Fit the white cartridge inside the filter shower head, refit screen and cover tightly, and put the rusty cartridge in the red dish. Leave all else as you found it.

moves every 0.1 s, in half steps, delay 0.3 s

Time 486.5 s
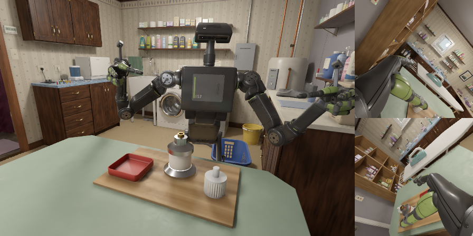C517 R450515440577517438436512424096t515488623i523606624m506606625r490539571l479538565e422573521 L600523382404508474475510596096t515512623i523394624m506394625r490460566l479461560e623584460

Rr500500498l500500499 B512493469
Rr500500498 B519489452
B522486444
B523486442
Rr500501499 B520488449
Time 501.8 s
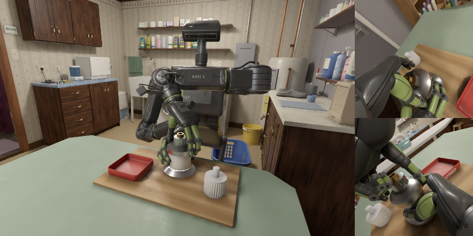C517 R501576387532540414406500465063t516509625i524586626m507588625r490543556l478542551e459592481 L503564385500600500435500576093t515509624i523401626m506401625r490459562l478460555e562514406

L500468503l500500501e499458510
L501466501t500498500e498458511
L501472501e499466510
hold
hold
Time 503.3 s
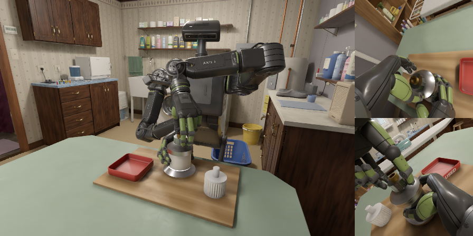C517 R501576387532540414406500465063t516509625i524586626m507588625r490543556l478542551e459591481 L503557386500600500488500599056t515489625i524418626m506418625r490460566l479461560e576498409

L500498500500598500500t500499500i500502500m500502500r500500501l501500500
L499498501500592500500t500502500i500499500r500500501
L499498501501586501500
L500498500501584501500
L500498500501582501500e508528497
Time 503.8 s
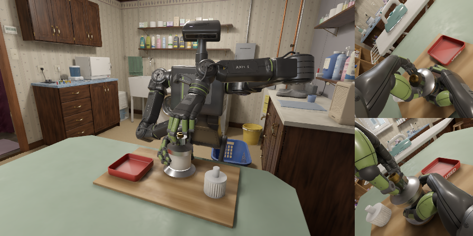C517 R501576387532540414406500465063t516509625i524586626m507588625r490543556l478542551e459591481 L503557386501600500573500568049t515485624i524421626m506421625r490460566l479461559e597507408

L499500501500584500500
L497498503500586500500
L499498501501590499500e451530485
L499498501500596500500
L497498503500600500500
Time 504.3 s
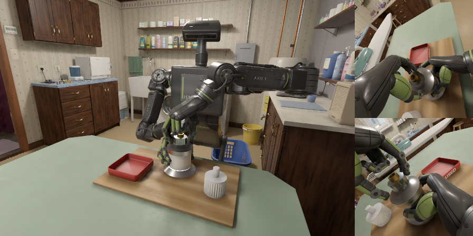C517 R501576387532540414406500465063t516509625i524586626m507588625r490543556l478542551e459592481 L503557386500600500600500504051t515486624i524420625m506420625r490460567l479461560e599514407

L500498503499604499500
Rt503556479m500469492 L500496503499602499500e390494501
L499496501499604499500
L499494501499594499500
L500496503500556497500
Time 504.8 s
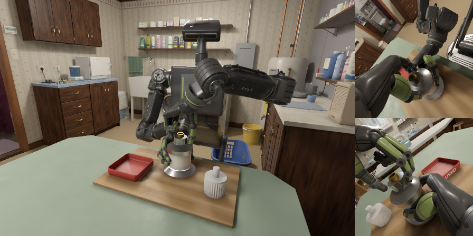C517 R501576387532540414406500465063t516509625i524586626m507588625r490543556l478542551e459591482 L503557386500600500563500423052t515486624i524420625m506420625r490460567l479461560e579521404

hold
hold
hold
hold
Lt500499500i500501500m500501500
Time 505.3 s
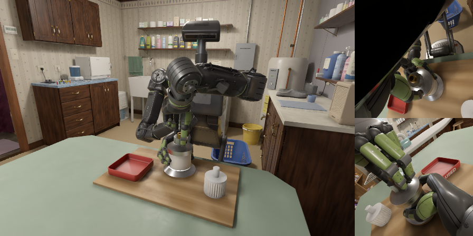C517 R501576387532540414406500465063t516509624i525586626m508588625r490543556l478542551e459592481 L503557386500600501515501401052t515486624i524420625m506420625r490460567l479461560e558519407

L495500509t500495500i500505500m500505500
L492500514
L495500511t500495500i500505500m500505500
Lt500496500i500505500m500505500
Lt500501500i500505500m500505500
Li500505500m500505500
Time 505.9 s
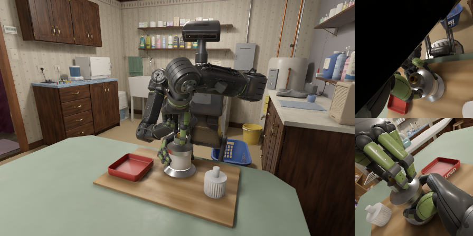C517 R501576387532540414406500465063t516509624i525586626m508588625r490543556l478542551e459592481 L502558387500600500515500401043t515483624i524424626m506425625r490460567l479461560e558519407

Li500506500m500505500
L500498503i500501500m500505500
Lt500493499i500503499m500502499r500500499
Rt504556479 Lt501482497i499508498m500506497r500500497l500500498
Lt501478495i499511497m500509496l500500497
L500498503500496500500t501480496r500500497
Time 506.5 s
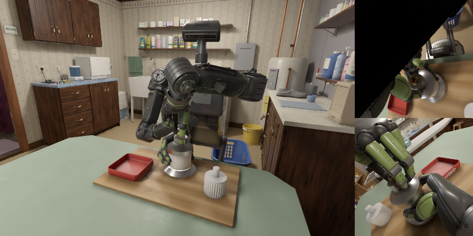C517 R502576387532540414406500465063t516509624i525586626m508588625r490543556l478542551e459592481 L501558387500600500515500401038t515484625i524430626m506432626r490460567l479461560e558519407

L500498503499474501500t501480496i498512497m500510497r500500497l501500497e529498492
L500498503499446501500r500500497
R501498501 L501498501499420501500t502477495i498512497m499511496r500500497l500500498
L501500501499404501500t504474494i498513497m499512496r500500497l500500498e607504491
L501500501500398500500t505471492i498515496m499514495l500500498
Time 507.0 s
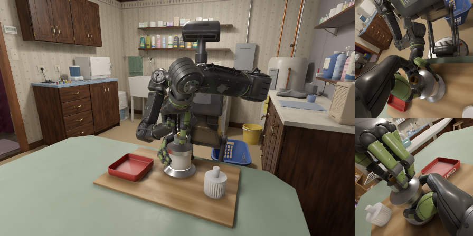C517 R501576387532540414406500465063t516509624i525586626m508588625r490543556l478542551e459592481 L501558387500600500528500404034t514481624i524431625m506432625r490460562l479461556e561519406

L503500503500396500500r500499497l500499498
L503500503499398501500e588478514
L503500503499402501500t506471492l500499499e570456519
Rt505557479m498469492 L502500504499408501500r499499499l500499499
L502500504499416501500
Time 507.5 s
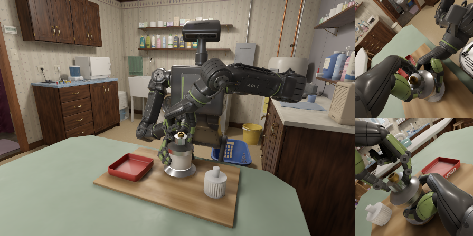C517 R502576387532540414406500465063t516509624i525586626m508588625r490543556l478542551e459592482 L502557387501600500596499473034t513481624i524432625m505432625r491459557l479460552e592517405

L500500503500418500500e509448514
L501500501499420499500r500498499l500499499
L500500503499420499500e475446509
L502500504499412499500
L502500504499406499500e438454505
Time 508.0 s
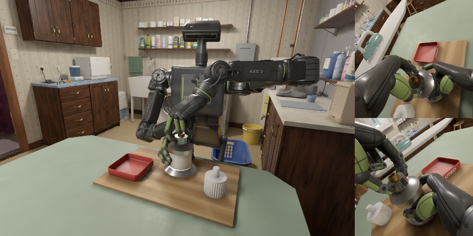C517 R502576387532540414406500465063t516509624i525586626m508588625r490543556l478542551e459592482 L502557387499600501586500551034t514480624i524431625m505432625r490458556l478459551e598504409

L501498501499400499500
L501498501497396497500
L499498501497396497500e397476508
L500496503499394499500
L501496501499394499500t506472492i497516495e401496512
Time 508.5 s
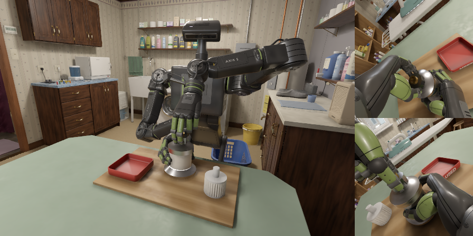C517 R502576387532540414406500465063t516509624i525586626m508588625r490543556l478542551e459592482 L502557387499600501524499597034t514480624i524431626m505432625r490457556l478458551e587494411

L500494500497396497500
Rt506557479m498469492 L500494500497396497500
L501494501499394499500e420518515
L503494500499394499500e424512522
L503494500499396499500
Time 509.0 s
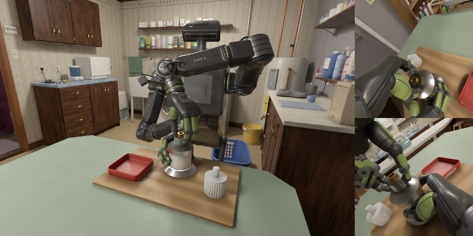C517 R502576387532540414406500465063t516509624i525586626m508588625r490543556l478542551e459592481 L503558387499600500432499573034t515481624i523431625m505433625r490457556l478458551e562492413

L501492501499422499500e454522511
L501494501499464499500
L503494500
L503494500
Lt504472493i498515496m500512495
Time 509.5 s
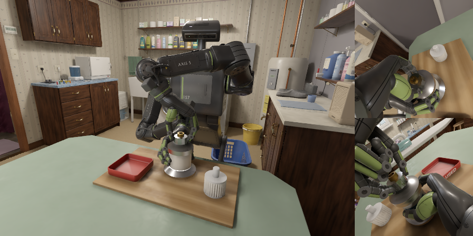C517 R502576387532540414406500465063t517509624i525586626m507588625r490543556l478542551e459592481 L502557387499600500400499499034t516481624i523431625m505433625r490457556l478458551e545498417

L500496500t502486498i499507499m500506498
L499496504501502499500t500501500i500499500m500499500
L499498504501508499500t500502500i500498500m500498500
L499498501500516500500t500504500i500496500m500496500e504504496
L499496501500542500500t500508500i500490500m500489500r500502502l500501502e516482501
L501498501501578499500t500505500m501488500r500501504l500501503e531456505
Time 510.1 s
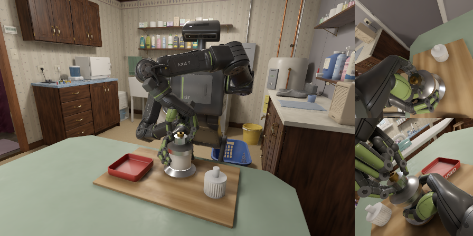C517 R502576387532540414406500465063t517509624i524586626m507588625r490543556l478542551e459592481 L502558387500600500400500500038t515483624i523429626m505431626r490457556l478458551e544498417

L501496501500600497500t500501500m501492500r500503504l501502506
L501498501501606499500i500499500m501498500r500501506l501501503
L500500503501608499500m501501500r500500504
L500498503500606500500t500499500r500500504l500500502
L500498503500606500500
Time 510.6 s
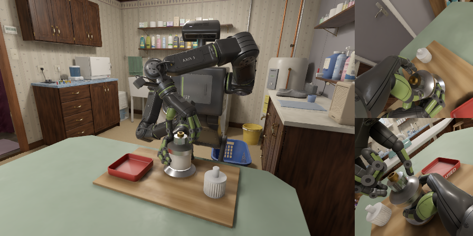C517 R501576387532540414406500465063t517509624i524586626m507588625r490543556l478542551e459591482 L502558387500600500425500567053t515487624i523420626m506419626r490460561l479460556e555489417

L500498503501608499500r500500502
L500500503501606499500l500500502e600518490
L500500503503606500500r500500501
L500500503503602500500e588534494
L500500500500590500500
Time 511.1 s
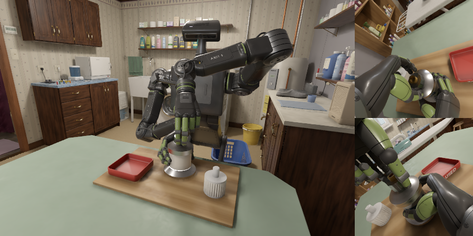C517 R502576387532540414406500465063t517509624i524586626m507588625r490543556l478542551e459592481 L502557387500600500518500598052t515487624i523420626m507420626r490460565l478460558e581489413

L499500501500582500500l501501501
L499500501503578500500
L499498501503576500500e520538491
L499498501500574500500
L499498501500578500500
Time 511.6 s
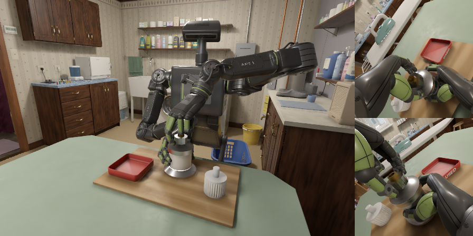C517 R502576387532540414406500465063t517509624i524586626m507588625r490543556l478542551e459592481 L502557387500600500582500557052t515487624i523420626m507420626r490460566l479461560e596497411

L500500503501580499500e478546482
L497500503500586500500
L497498503500596500500
L497498503499606499500e413528484
L497496503499610499500
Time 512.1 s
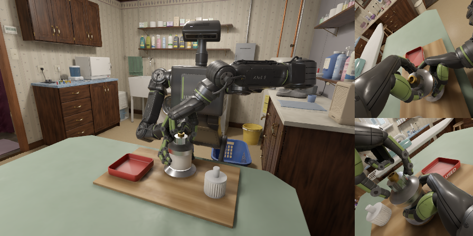C517 R502576387532540414406500465063t517509624i524586626m507588625r490543556l478542551e459592481 L502557387500600500599500487052t515487624i523420626m507420626r490460566l479461560e596509408

L497496503500610497500
L499498501500608497500
L500496503500588500500e394492516
L499496504499544499500
L501496501497510497500
